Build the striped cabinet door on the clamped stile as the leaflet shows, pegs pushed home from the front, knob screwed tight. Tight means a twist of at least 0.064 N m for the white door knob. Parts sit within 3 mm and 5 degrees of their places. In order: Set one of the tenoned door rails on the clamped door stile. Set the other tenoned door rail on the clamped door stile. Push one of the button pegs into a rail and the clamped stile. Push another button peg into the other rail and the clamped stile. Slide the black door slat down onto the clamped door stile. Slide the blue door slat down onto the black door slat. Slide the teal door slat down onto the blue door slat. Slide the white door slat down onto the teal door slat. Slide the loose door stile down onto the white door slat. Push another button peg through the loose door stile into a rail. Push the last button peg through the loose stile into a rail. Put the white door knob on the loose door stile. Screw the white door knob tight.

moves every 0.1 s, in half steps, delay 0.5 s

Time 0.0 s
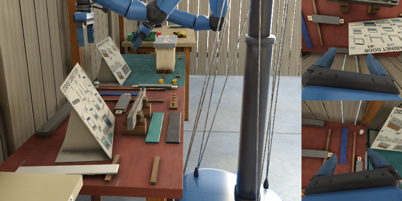C518 R469572726440580511488477597094e579539693 L427554614500600500480500402094e502520599

hold
R501498502502498499500 L501500504502496499500
R499496504504494499500 L503502509504492499500
R497492510510488499500 L509504518506484498500
R497488514518482498500 L513506529510472499476
R497484520526474495500 L517506543514458497500
R495480527531466493500 L521508554519448493500
R493476534535462492500 L525510563523440492500
R492472537539458490500 L527512569524434489500
R492470537543454489500 L526512572524430489500
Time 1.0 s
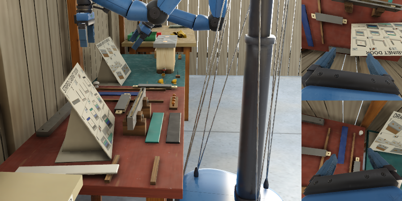C518 R469571727441580512481472594094e578539694 L429554617501600503490504401087e502521600

R492472537543454489500 L524512574526430489500
R493472534541456490500 L523510570526432489500
R494474532537460491500 L520508563525438487500
R493478528531466491500 L517506553521448488500
R494480524527472492500 L513504542518456491500
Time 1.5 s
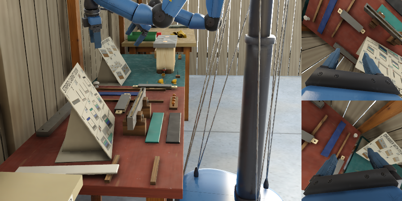C518 R467565736442579517448447568094e573538695 L435557634501597523544520412070e507524601

R497486516520480495500 L509504531513468495500
R499492509511488496500 L507504519507482495500
R499496504506494498500 L503500509504492499500
L501498502502496499500
L500500500
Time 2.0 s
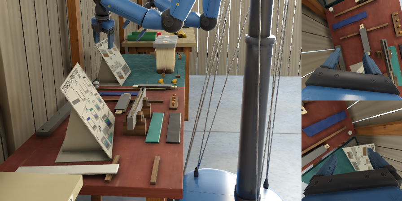C518 R465558744442578523425438523094e568538698 L441560651492591541586527456070e517529602

R499498498
hold
R500502500 L500502500
R500510500e500510500 L500508500e500510500
R500520500e500522500 L502520499e500522500
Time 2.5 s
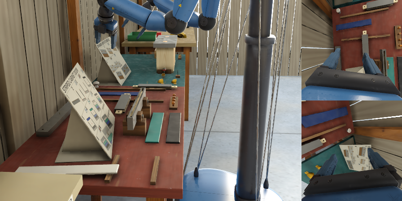C518 R465556746442578524422438511094e567538699 L442560655489589545591527469070e520531601

R500528500e500532500 L500528500e500532500
R500536500e500538500 L500538500e500538500
R500546500e502542499 L500546500e502542499
R500554500e504542499 L500552500e504542499
R502548499e502540499 L500546500e502542499
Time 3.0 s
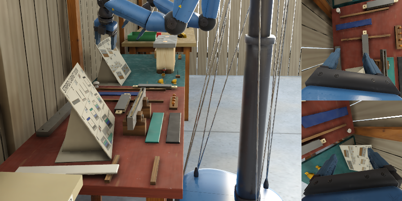C518 R465558746442578524422438511094e567539699 L442562655489589545591527469070e520531602

R502540499e500540500 L500540500e500540500
R500538500e500540500 L502538499e500540500
R500540500e500540500 L502540499e502540499
R500538500e500540500 L500538500e500540500
R500538500e500540500 L500540500e500540500
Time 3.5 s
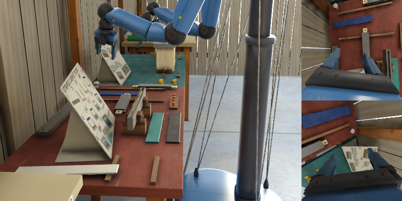C518 R465571746442578524422438511094e567549699 L442574655489589545591527469070e520542601

R500538500e500540500 L500538500e500540500
R500536500e498540501 L500536500e500540500
R500538500e500540500 L500538500e500540500
R500538500e500540500 L500538500e500540500
R502540499e500540500 L500540500e500540500
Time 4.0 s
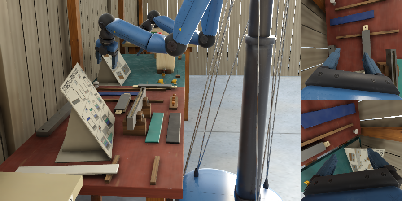C518 R465581746442578524422438511094e567560699 L442585655489589545591527469070e521553601

R502540499e500540500 L499540498e500540500
R500540500e500540500 L499540498e500540500
R500538500e500540500 L502538499e500540500
R500540500e500540500 L501540502e500540500
R500540500e500540500 L500540500e500540500
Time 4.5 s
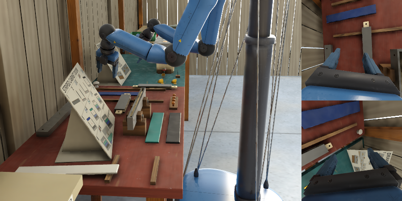C518 R465592746442578524422438511094e567571699 L442596655489589545591527469070e520564601

R500538500e500540500 L500538500e500540500
R500536500e500540500 L500538500e500540500
R500536500e500540500 L500536500e500540500
R500532500e498540501 L500532500e498540501
R502524499e496536501 L500522500e498534501
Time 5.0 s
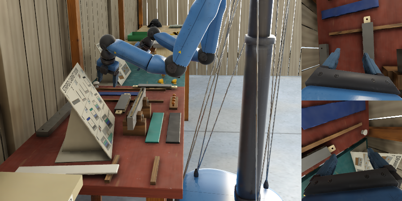C518 R465604746442578524422438511094e567582699 L442607655489589545591527469070e521575601

R502512499e498520501 L500512500e498520501
hold
R500500500
hold
hold
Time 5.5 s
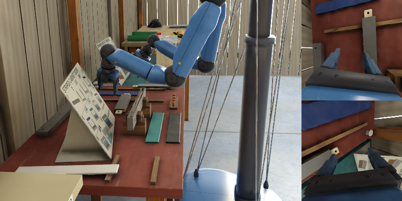C518 R465613746442578524422438511094e567593699 L442617655489589545591527469070e520586601

L506502504503498497500
L513502512506496494500
L525504523513494489500
L536506534517492483500
L546506545524488477500
L552506551527484473500
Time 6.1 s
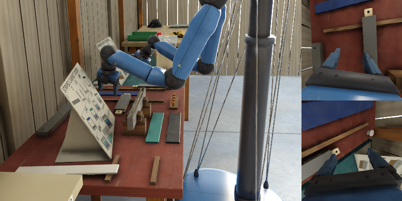C518 R465614746442578524422438511094e567596699 L442618655489589545591527469070e520588602

L549506548523486475500
L540502541520488478500
L528502526514492485500
L516502515509496490500
hold
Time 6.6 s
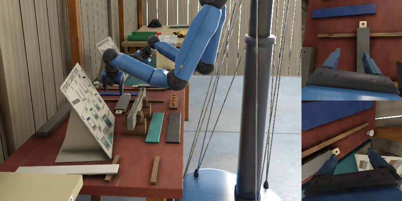C518 R465614746442578524422438511094e567596699 L450619662497583556596517479070e523590601

L503500501
hold
hold
L501510502
L499522503502500499500
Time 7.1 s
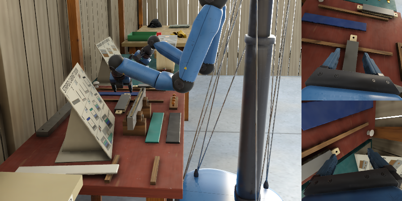C518 R465614746442578524422438511094e567596699 L459620671505573568600502490070e528592600

L499532504
L499540504502500499500
L501542504
L501536504
L501528504
L501520502
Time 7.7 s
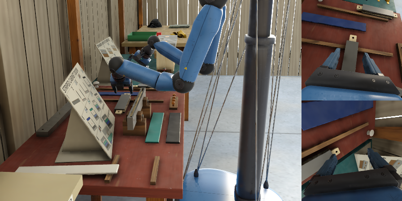C518 R465614746442578524422438511094e567596699 L460623672506572569600501490070e529592600

L500510500
hold
hold
L500500500499500498460
L500500500499500498460
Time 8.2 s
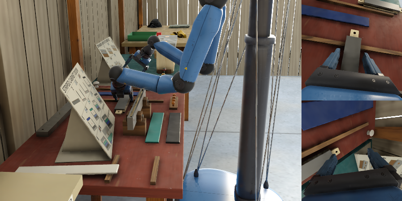C518 R465614746442578524422438511094e567596699 L460633673506572570600501490070e529592600

L500498500500500500460
L500500500500500500460
L502500499500500500460
L500500500500500500490
L500496500500500500490
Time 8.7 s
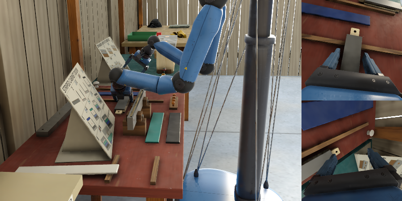C518 R465614746442578524422438511094e567596699 L460634673507572569600500490070e529592600

L500488500500500500490
L501472497
L500452494
L499440492
L500438494
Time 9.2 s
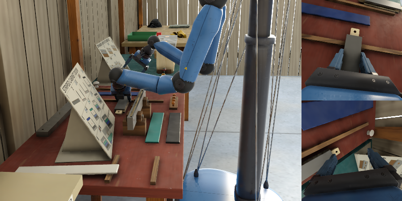C518 R465614746442578524422438511094e567596699 L460634673507572569600500490049e529592600

L499450496
L499466496
L499480498
hold
hold
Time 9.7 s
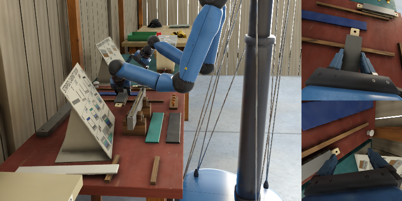C518 R465614746442578524422438511094e567596699 L460623672506572569600501490049e529592600

hold
R503500497500498500500 L498496494499502504500
R507500489500494500500 L496490489498504511500
R514500480499486498500 L495482480496508518500
R522500471499480498500 L494476472493514528500
R528502460497474497500 L490466461488520538500
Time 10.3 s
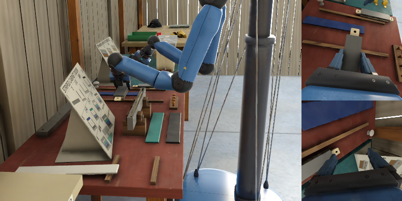C518 R465614746442578524422438511094e567596699 L460617671507572569600500490049e528592600

R535502449497466497500 L485458452485524548500
R541502443497460497500 L481452447483528555500
R545502435497458497500 L477448442483530559500
R547502434497456497500 L471450438481532560500
R550502433497454497500 L465452438479534561500
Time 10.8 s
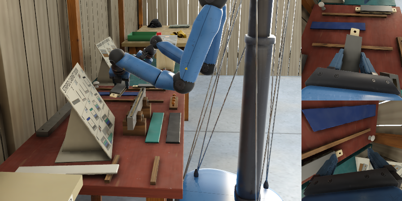C518 R468615741440579516421439502094e570596698 L458612666499575566597518481049e529592599

R552502432497454499500 L459452438479536559500
R552504432496454499500 L457452439480538556500
R551502435495456498500 L458456443480534552500
R547500443497460497500 L463460450481530547500
R539502454497466499500 L471466460483524540500
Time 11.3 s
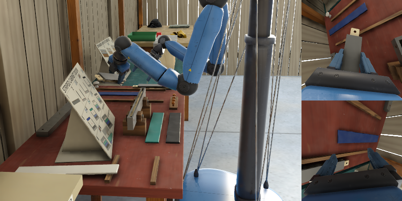C518 R480615724441580491424441473094e579596693 L451599651474577558565558452049e532593596

R531502463497474499500 L478474468485518531500
R521500475497482499500 L486482478490512520500
R512500487497490499500 L492488488493508511500
R507500495 L496494495498504505500
R502500499500498500500
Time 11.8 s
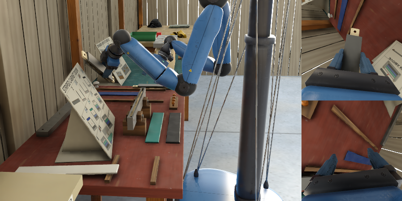C518 R493616706451580467440441446094e586596688 L440587635456570556513567427049e530593593

R500500500
hold
hold
B498497501
B495492501
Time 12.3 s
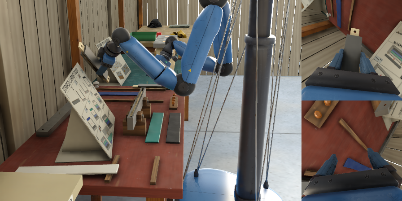C518 R497616702455580460446440440094e589595687 L437584631451567556497563422049e529593591

B492486502
B489481504
B485475505
B482470505
B480466506
B478463507
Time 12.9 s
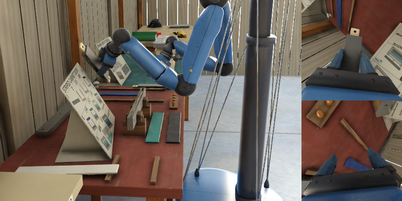C518 R499616703456580460447441440094e590595688 L438584632451567556498563423049e530593593

B476460508
B475458508
B474456508
B473454508
B473454509
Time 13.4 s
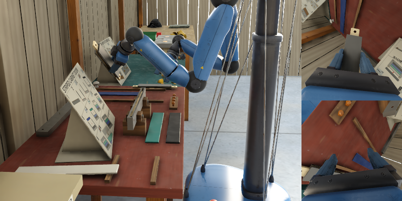C518 R510616715457580459448440439094e600595701 L451584643450567555499563422049e542593604

B474455509
B474456508
R499500498 B475458508
B476460508
B479464507
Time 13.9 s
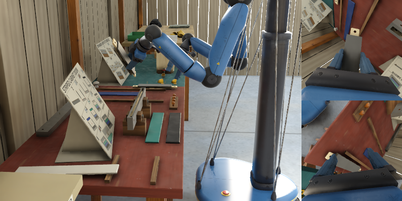C518 R526616734458580457450440437094e616595722 L470584660448567553502563422049e562593623

B481468506
B483472505
B486477504
B489482503
B493488502
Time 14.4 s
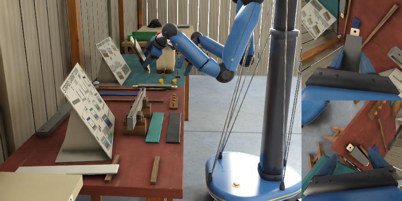C518 R541616752459580456452440436094e632595743 L487584677447567552504563422049e580593643

B496493501
hold
hold
hold
hold
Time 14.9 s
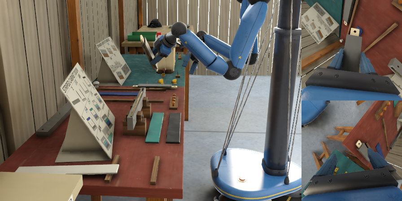C518 R550616763460580455453440435094e641595757 L497584687446567551505563422049e592593656

hold
L502496493497500503500
L499496479491500505500
L497494461483500511500
L497490444474502516500
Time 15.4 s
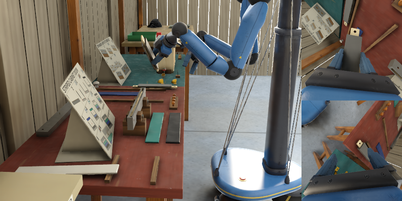C518 R550616763460580455453440435094e642595758 L497584687446567551505563423049e593593657

L496486423464502519500
L495482404455502523500
L495480398451502524500
L496480400451500522500
L494482413458500519500
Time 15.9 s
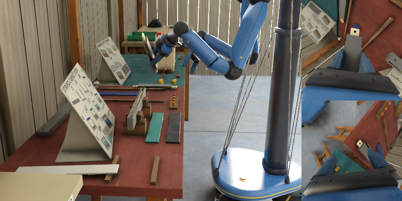C518 R550616764460580455453440435094e642595758 L497583681442568545501556417049e593593656

L494488430465500515500
L489502453476500509500
L484518474485500505500
L479532488
L478536497
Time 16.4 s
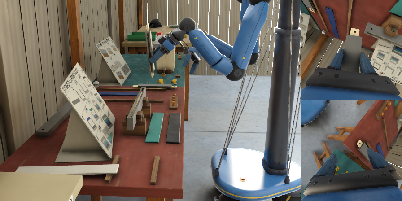C518 R550616764460580455453440435094e642595758 L495578655428567517492516402049e595593654

L482528502
L488518502
hold
hold
hold
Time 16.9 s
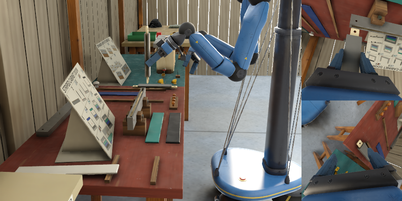C518 R550616764460580455453440435094e642595758 L491582646424564507491500400049e597594653

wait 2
L498500501
L496502499
L494502500
L492502501
L490502501498500501500
L489502500
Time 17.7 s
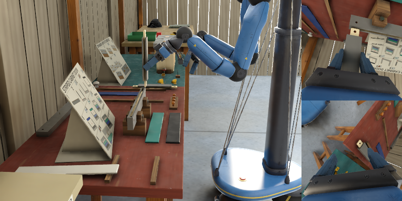C518 R550616764460580455453440435094e642595758 L488586646424564507491500400049e598594653

L492502501
L496502499
L498502501
L500504500
L502508499
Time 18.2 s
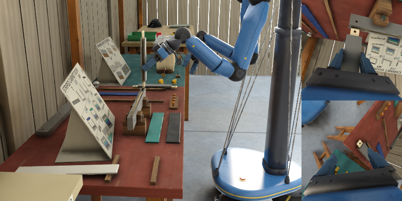C518 R550616764460580455453440435094e642595758 L486587647424564507491499400049e597594653

L502510499
L500510500
L500510500
L501510502
L500510500
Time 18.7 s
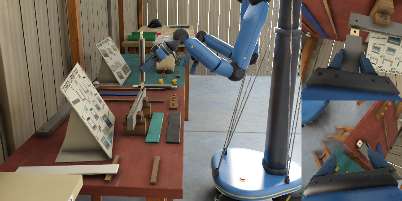C518 R550616764460580455453440435094e642595758 L485588647424564506491499400049e596593653

L500510500
L500510500
L500510500
L500510500
L500512500501500502500
